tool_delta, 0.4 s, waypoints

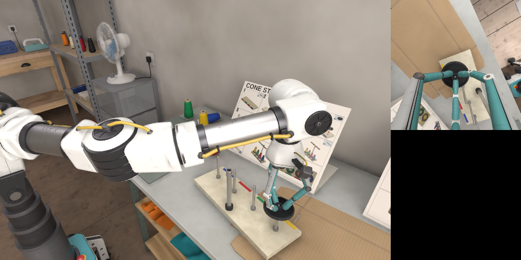R 184 506 463, 0 100 -2, -94 1 33, 14, tips 0 -15 198, 10 6 198, -12 6 199. Base. Camera 630, -3 50 87, 100 6 0

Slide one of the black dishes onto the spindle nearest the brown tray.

R499500550500500500486t500508497i492492496m509493497 B500500500
